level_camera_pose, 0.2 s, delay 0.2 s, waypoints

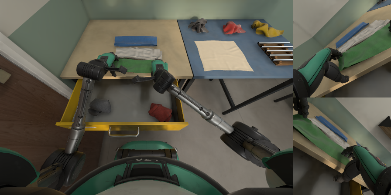R 42 420 378, -1 93 37, -1 -37 93, 81, tips 15 -1 124, 21 95 125, 4 95 125, -12 95 122, -27 94 107. L -170 396 396, 0 94 34, -1 34 -94, 76, tips 11 -7 125, 21 -98 126, 4 -98 126, -12 -99 122, -28 -99 105. Base. Head 0 50. Camera 1202, 0 88 47, 100 0 0
R511605344499593537499463593081t500500500i500500500m500500500r500500500l500500500 L457599349500594534499534406076t500500500i500500500m500500500r500500500l500500500 B500500500 E500500

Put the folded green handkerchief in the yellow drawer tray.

R510605345499593537499463593081l499502499 L457605349500594534500534406096t510532493
